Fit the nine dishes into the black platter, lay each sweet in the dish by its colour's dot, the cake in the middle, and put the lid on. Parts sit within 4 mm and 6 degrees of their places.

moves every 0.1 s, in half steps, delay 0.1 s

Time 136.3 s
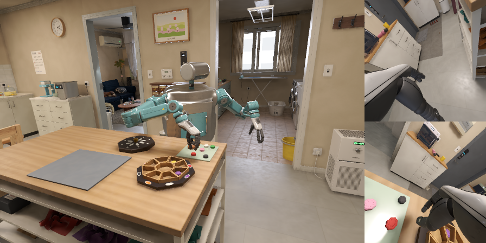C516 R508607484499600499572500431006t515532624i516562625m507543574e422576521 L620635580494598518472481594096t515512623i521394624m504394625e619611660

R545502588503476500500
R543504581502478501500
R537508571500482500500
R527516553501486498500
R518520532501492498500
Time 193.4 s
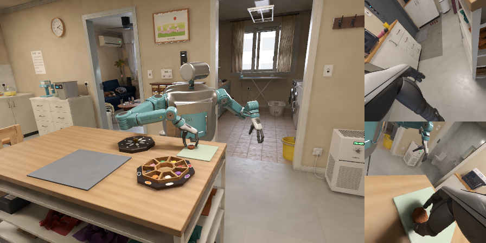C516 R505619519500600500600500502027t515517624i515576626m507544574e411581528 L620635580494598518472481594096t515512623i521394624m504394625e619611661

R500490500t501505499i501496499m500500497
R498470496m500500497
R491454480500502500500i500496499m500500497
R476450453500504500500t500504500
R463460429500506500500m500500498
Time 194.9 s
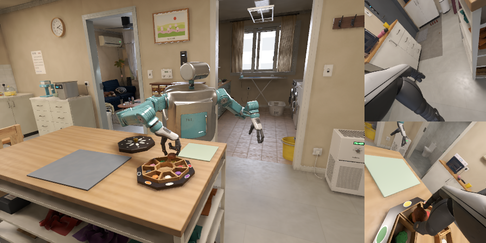C516 R479608468500600501599500487025t515519624i515574625m507544568e416575524 L620635580494598518472481594096t515512623i521394624m504394625e618611661

R473508445497504500500
R482510468t499503499i501496500
R491506485499502502500
hold
hold
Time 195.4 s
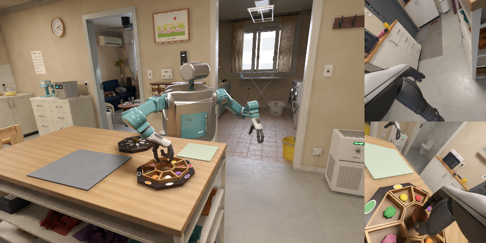C516 R472610455500600500599500484024t515519624i515573625m507544568e423574520 L620635580494598518472481594096t515512623i521394624m504394625e618611661

hold
R501518498
R503536497
R504538498
R501526498498500499500
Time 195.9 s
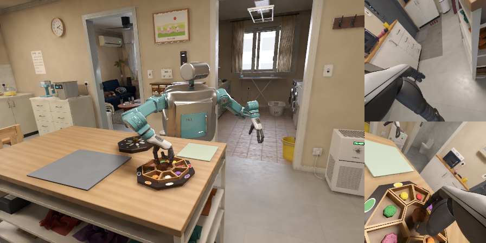C516 R473614455500600500599500483024t514519624i516573625m507544568e424576520 L620635580494598518472481594096t515512623i521394624m504394625e618611661

R500516500
R499510502
R500504500t501504500
R500502500
hold
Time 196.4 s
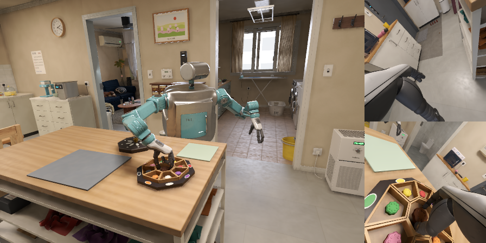C516 R473618455500600500599500483024t514520624i516573625m507544568e423578521 L620635580494598518472481594096t515512623i521394624m504394625e618611661

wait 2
Rt500502500i500498500
Rt500499500i500499500
Ri500501500
Rt500498500i500502500
Rt500498500i500502500
hold
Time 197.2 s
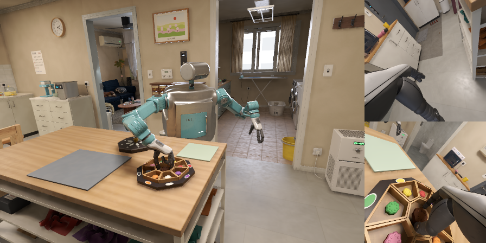C516 R473618455500600500599500483026t515518624i516575626m507544568e423578521 L620635580494598518472481594096t515512623i521394624m504394625e618611661

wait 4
R500498500
R500492500
R500476500
R500458500
R500458500i500501500m500500503e500474497
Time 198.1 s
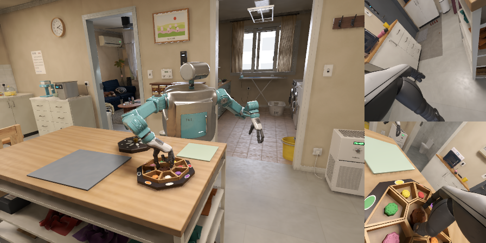C516 R473615455500600500599500483028t515517624i516576626m507544568e423577521 L620635580494598518472481594096t515512623i521394624m504394625e618611661

R500478500m500500504
Rm500500504
Rm500500503
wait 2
Rt500497501i500505501m499500505
Rt500488501i503514501m498504522
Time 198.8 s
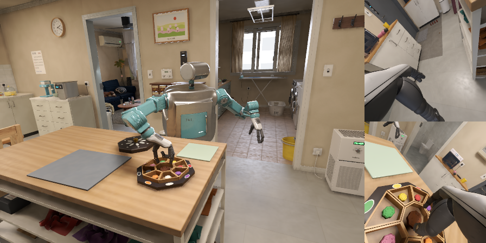C516 R473610455500600500599500483028t515517624i515577626m507544574e423574520 L620635580494598518472481594096t515512623i521394624m504394625e618611661

Rt501479500i505520500m498526543
Rt501476498i505519499m500552544
Rt501482498i503515498m501552527
Ri504509498m501538508
Rm501518500
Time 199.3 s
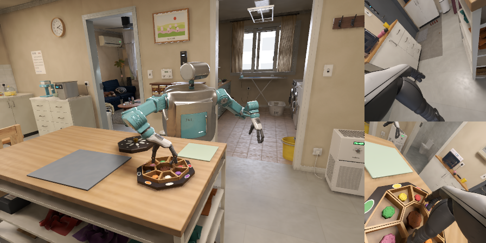C516 R473610455500600500599500483089t515491624i521602625m505588625e423574520 L620635580494598518472481594096t515512623i521394624m504394625e618611661

hold
hold
hold
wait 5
R500498503t500503501i500498501m500499500
R493486512t500510501i500491501m500493500
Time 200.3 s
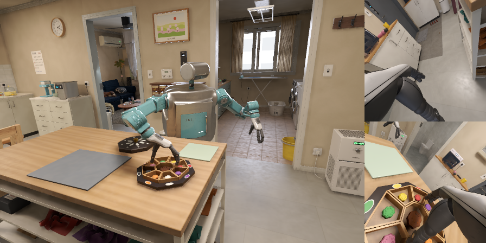C516 R473610455500600500599500483096t516488623i524606624m506606625e423574520 L620635580494598518472481594096t515512623i521394624m504394625e618611661

R484474526t500515501i500486501m500488500
R470474550t500513500i500488500m500487500
R457484573t499511500i500490500m500488500
R447492588t499512500i500488500m500488500
R443498596t500513500i500488500m500488500
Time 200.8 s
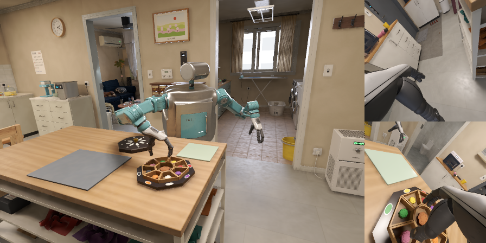C516 R466606467500600499599500483068t515506624i524588626m506589625e411574527 L620635580494598518472481594096t515512623i521394624m504394625e618611661

R442500600t500505500i500490500m500489500
R441500602t500503500i500495500m500495500
R441500602t500502500m500496500
R442500600502498501500t500507499i500496499m500497499
R441500599t500501500i500499500m500499500
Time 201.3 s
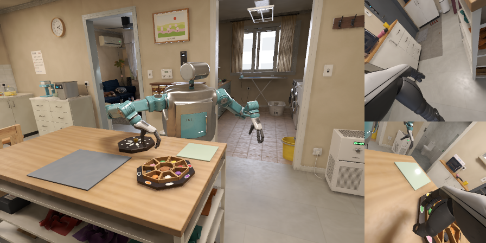C516 R450605493500600499599500483046t515516624i524577626m506577625e389572549 L620635580494598518472481594096t515512623i521394624m504394625e618611661

R441500599t500504500i500498500m500497500
R441500599t500499500i500502500m500500501e467458617
R442500600i500501500
R442500600
R441500599503498500500
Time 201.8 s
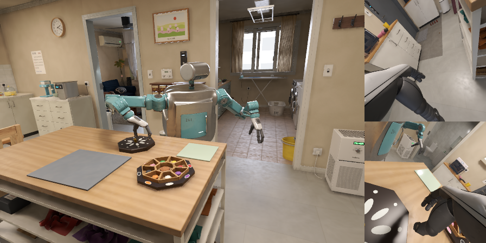C516 R435605519499600499599500484043t515518624i524576625m506576626e378561579 L620635580494598518472481594096t515512623i521394624m504394625e619612660

R446500590
R452504579
R464510561
R476514542
R486510520
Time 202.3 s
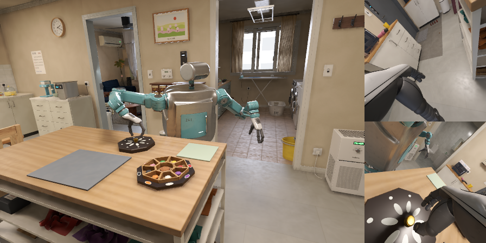C516 R423607539500600500599500485043t515518624i524576625m506576626e381555606 L620635580494598518472481594096t515512623i521394624m504394625e619611660

R495504506
hold
hold
R492512501t500505500i500495500m500495500
R486526501
R489530501i500495500m500494500
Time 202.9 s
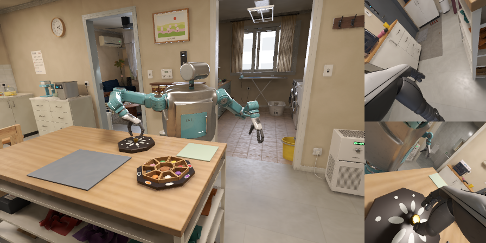C516 R421608541500600500599500485042t515518624i524575625m506575626e381555610 L620635580494598518472481594096t515512623i521394624m504394625e619611660

R497528500t500504500i500495500m500494500
R500522500i500495500m500494500
R500516500t500503500i500495500m500494500
R500508500t500504500i500495500m500494500
Rt500504500i500495500m500499499
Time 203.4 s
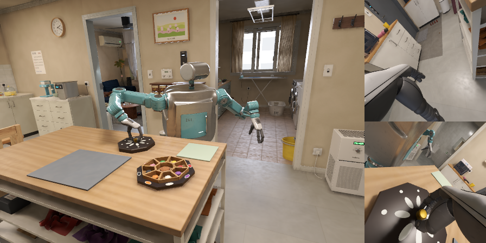C516 R420615541500600500599500485027t515524624i524567625m506565626e381555609 L620635580494598518472481594096t515512623i521394624m504394625e619611660

Rt500504500i500495500
Rt500499500i500495500
Rt500505499i499497499m500496499
Rt501512497i499495498m500493498
Rt502518495i499493497m500491497
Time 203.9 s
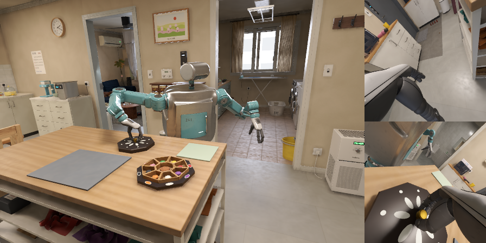C516 R420615541500600500599500485021t515526624i524562626m506563625e381555609 L620635580494598518472481594096t515512623i521394624m504394625e619611660

Rt502514496i499494498m500494498
Rm500494498
Rt501513497
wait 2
R500480500
R501460498e499504504
R509440486
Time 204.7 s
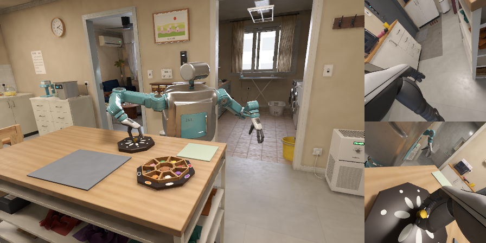C516 R420614541500600500599500485018t515528624i524562625m506562625e381555609 L620635580494598518472481594096t515512623i521394624m504394625e619611660

R518432471
R534446445500502500500t501515496i499493498m499492498
R547468422500504500500t502517495i499492497m499491497
R554486410500504500500t502519494i498491497m499490496
R556496409500504500500
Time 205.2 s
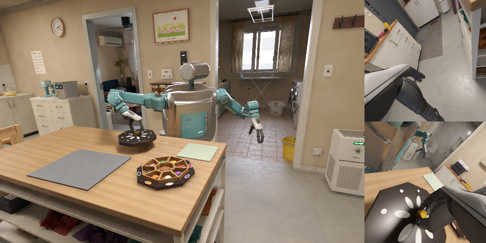C516 R426601530499600500599501483018t515529624i524562625m506561625e379556597 L620635580494598518472481594096t515512623i521394624m504394625e618611661

R556500409498506499500m500491496
R556500409498506499500i499491497
R556498409
R554498410499504502500
R554498410497506500500
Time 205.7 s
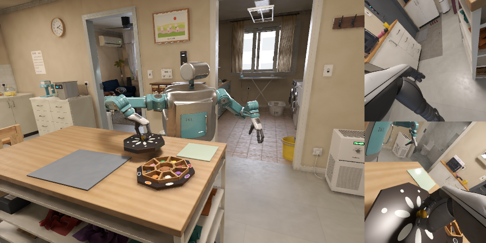C516 R441600506500600501598500480017t516529624i524561625m506561625e381564567 L620635580494598518472481594096t515512623i521394624m504394625e618611661

R556500409
R556500409497504500500
R556498409499504502500e564522411
R556498409499504502500e569510417
R556498409497504500500
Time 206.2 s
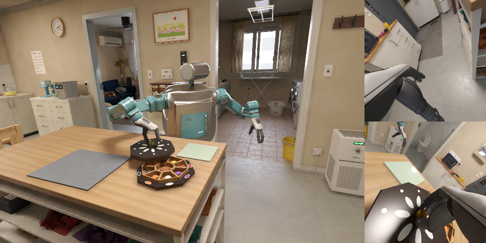C516 R456600483499600500597501476017t516529624i524561625m506561625e395574541 L620635580494598518472481594096t515512623i521394624m504394625e618611661

R554498410497504500500
R553500412499504502500
R549504417499504502500
R542508426497504500500
R531514445497504500500
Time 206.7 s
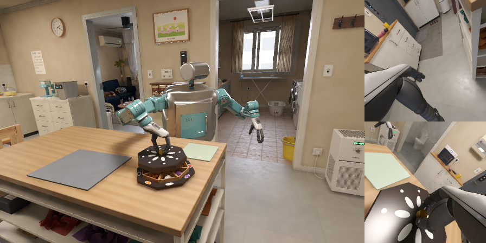C516 R471601459499600501596501472017t516529624i524561625m506561625e417574523 L620635580494598518472481594096t515512623i521394624m504394625e619611661

R518518465
R507514482
hold
Rt500518494m500490495
hold
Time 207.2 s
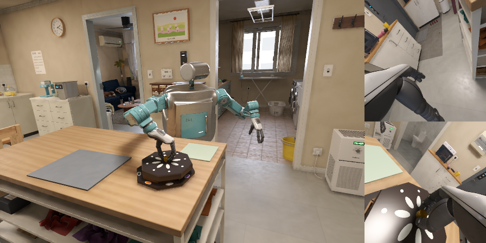C516 R476604451499600500596501471017t516529624i524561625m506561625e427573519 L620635580494598518472481594096t515512623i521394624m504394625e619611661

hold
R495500506497498497500
R490500512
R486502517495498496500
R487502516495496496500
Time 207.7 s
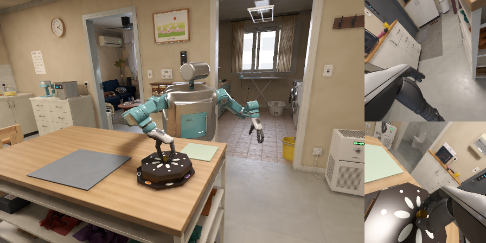C516 R475604452500600499596500471017t515529624i524561625m506561625e424574520 L620635580494598518472481594096t515512623i521394624m504394625e619611661

R491504511
R497504503
R502510501
R500514500
R500518500
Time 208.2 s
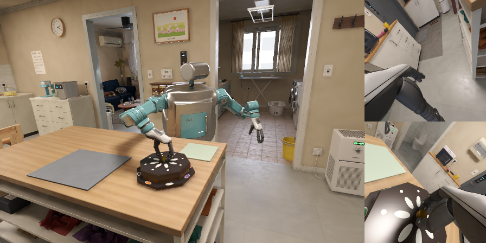C516 R473606454502600496596497473017t515529624i524561625m506561625e420577522 L620635580494598518472481594096t515512623i521394624m504394625e619611661

R500518500
R500514500
R500510500
hold
R500502500
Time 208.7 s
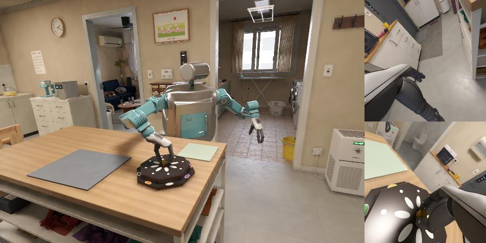C516 R473610454502600497596497473017t515529624i524561625m506561625e420579522 L620635580494598518472481594096t515512623i521394624m504394625e619611661

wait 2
R500504500t501509498i499496499m500495498
Rt501500500i500500501m500499500
Rt500499500i500501500m500501500
Rt500499500i500502500m500502500
Rt500499500m500502500
Rt500498500i500503500m500503500
Rt500495500i500506500m500506500
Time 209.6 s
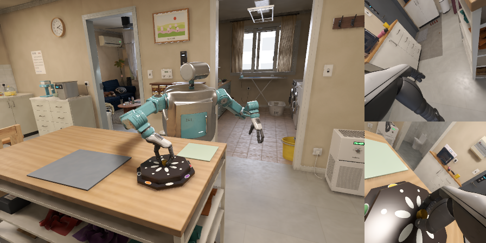C516 R473611454502600497596497473022t515526624i524564625m506564625e420579522 L620635580494598518472481594096t515512623i521394624m504394625e619611661

Rt500496500
Rt500499500
hold
R500494500e497490500
R500488500
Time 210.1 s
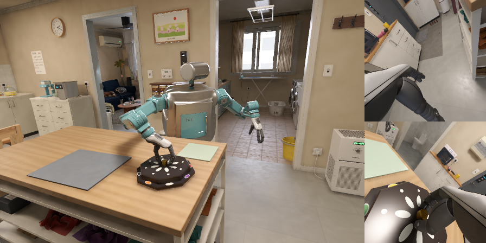C516 R473611454502600497596497473031t515523624i524569626m506569625e420579522 L620635580494598518472481594096t515512623i521394624m504394625e619611661

R500476500
R499466502
R499448502
R500430503
R502416510
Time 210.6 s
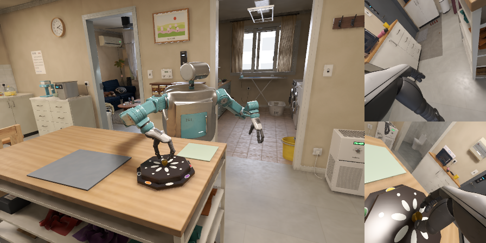C516 R473603455502600497596497473031t515523624i524569626m506570625e420575522 L620635580494598518472481594096t515512623i521394624m504394625e619611661

R505410519
R507418539
R512438561
R512462577e454492525
R513484580
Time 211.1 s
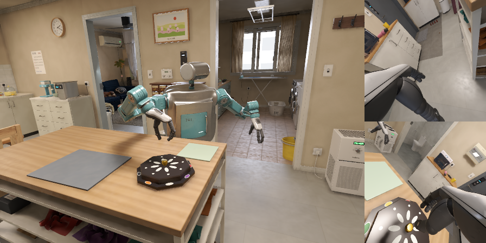C516 R474583463502600496596497473031t515523624i524569626m506570625e418567522 L620635580494598518472481594096t515512623i521394624m504394625e619611661

R513498570
R510502554
R508500535
R503500515
R500502503
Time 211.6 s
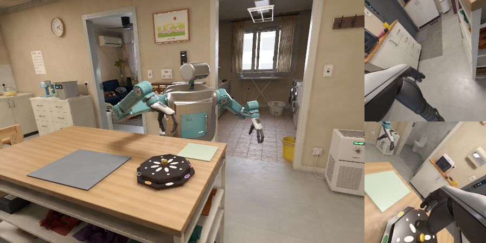C516 R477581479501600496596498473031t515523624i524569626m506570625e409568528 L620635580494598518472481594096t515512623i521394624m504394625e619611661

hold
hold
hold
hold
hold
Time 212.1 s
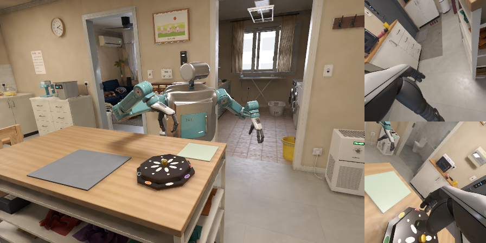C516 R477581479502600497596497473031t515523624i524569626m506570625e409568528 L620635580494598518472481594096t515512623i521394624m504394625e619611661

hold
hold
hold
hold
